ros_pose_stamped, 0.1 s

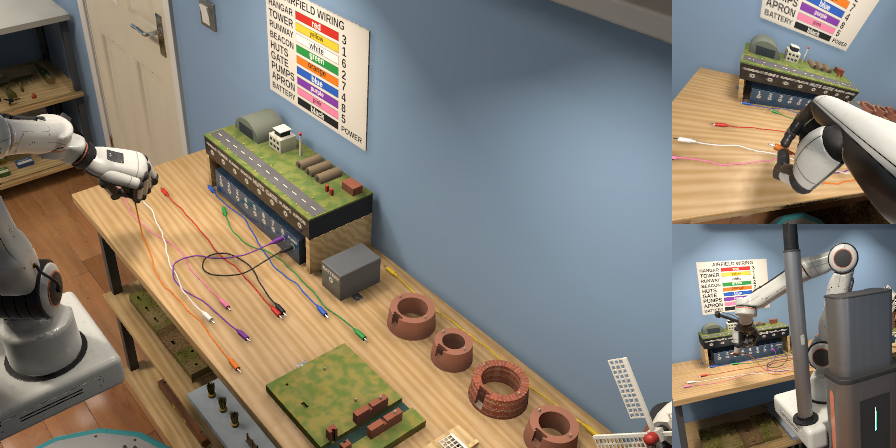R 406 296 126, 16 22 -96, 91 -41 5, 0, tips 24 52 154, 26 77 157, 9 64 89, -14 61 79, -31 60 72. Base. Camera -134 -1266 1181, 48 65 -59, 80 -60 0
pose: {position: {x: 0.4058, y: 0.2963, z: 0.1261}, orientation: {x: -0.831, y: -0.540, z: -0.127, w: 0.050}}
gripper: {position: 0.0000}
thumb: {thumb_x: 0.0241, thumb_y: 0.0518, thumb_z: 0.1541}
index: {index_x: 0.0262, index_y: 0.0770, index_z: 0.1567}
middle: {middle_x: 0.0091, middle_y: 0.0635, middle_z: 0.0893}
ring: {ring_x: -0.0142, ring_y: 0.0609, ring_z: 0.0795}
little: {little_x: -0.0311, little_y: 0.0597, little_z: 0.0723}
base: {forward: 0.0000, left: 0.0000, turn_left: 0.000}

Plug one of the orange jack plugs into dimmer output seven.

pose: {position: {x: 0.4317, y: 0.2629, z: 0.1195}, orientation: {x: -0.870, y: -0.472, z: -0.140, w: 0.029}}
thumb: {thumb_x: 0.0252, thumb_y: 0.0599, thumb_z: 0.1502}
index: {index_x: 0.0277, index_y: 0.0684, index_z: 0.1521}
middle: {middle_x: 0.0091, middle_y: 0.0637, middle_z: 0.0894}
ring: {ring_x: -0.0143, ring_y: 0.0605, ring_z: 0.0795}
little: {little_x: -0.0305, little_y: 0.0597, little_z: 0.0725}
